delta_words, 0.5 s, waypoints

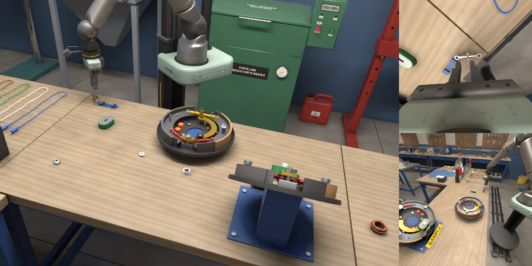R -388 632 1242, 0 100 0, -47 0 88, 21. Base. Camera 1507, 4 56 83, 100 -7 0

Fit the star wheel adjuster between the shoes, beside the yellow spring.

R left 6 down 32 away 6 ccw 1 B500500500
